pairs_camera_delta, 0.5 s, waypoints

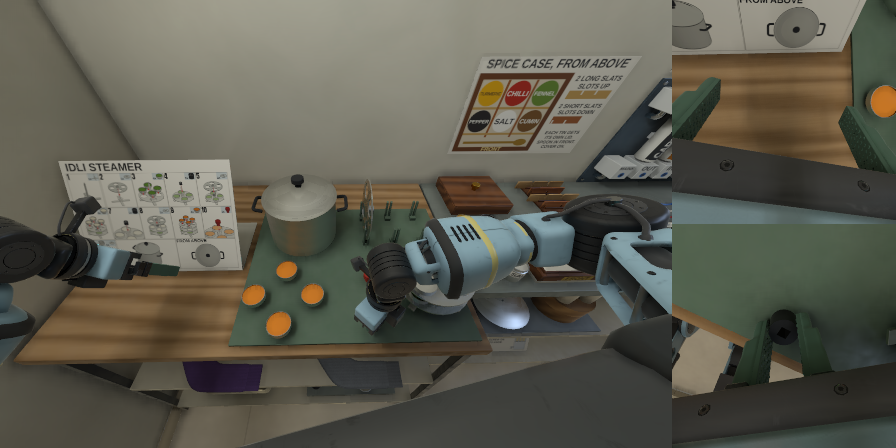R 91 226 546, 0 71 70, 70 -50 51, 24. L -390 85 495, 12 26 96, 97 16 -17, 110. Base. Head -12 45. Camera 573, 0 -71 -71

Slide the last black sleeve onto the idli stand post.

R: position x=+9 y=-44 z=-32 grip=-24 | L: position x=+0 y=+0 z=+0 | base forward=+0 left=+0 turn_left=+0.0
